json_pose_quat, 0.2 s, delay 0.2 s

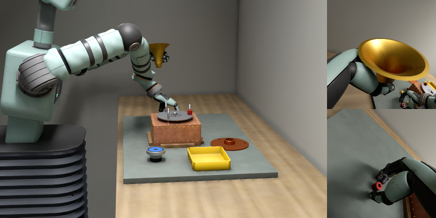R 519 68 873, 0 0 -100, 94 -34 0, 26, tips 12 20 104, 20 59 105, 5 59 105. L 498 304 1078, 0 -95 -31, -100 0 0, 28, tips 13 -18 104, 21 -58 105, 5 -59 105. Base. Camera 349 -1661 1363, 8 97 -25, 100 -9 -1
{"right": {"position": [0.519, 0.068, 0.873], "rotation": [0.002, 0.820, 0.572, 0.000], "gripper": 0.026, "thumb": [0.012, 0.020, 0.104], "index": [0.020, 0.059, 0.105], "middle": [0.005, 0.059, 0.105]}, "left": {"position": [0.498, 0.304, 1.078], "rotation": [0.415, 0.571, -0.572, 0.417], "gripper": 0.028, "thumb": [0.013, -0.018, 0.104], "index": [0.021, -0.058, 0.105], "middle": [0.005, -0.059, 0.105]}, "base": [0.000, 0.000, 0.000]}

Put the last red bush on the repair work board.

{"right": {"position": [0.519, 0.066, 0.894], "gripper": 0.027, "index": [0.020, 0.060, 0.105]}, "left": {"position": [0.498, 0.304, 1.079], "rotation": [0.414, 0.572, -0.572, 0.417], "gripper": 0.013, "thumb": [0.015, -0.031, 0.101], "index": [0.020, -0.052, 0.104], "middle": [0.005, -0.052, 0.103]}}
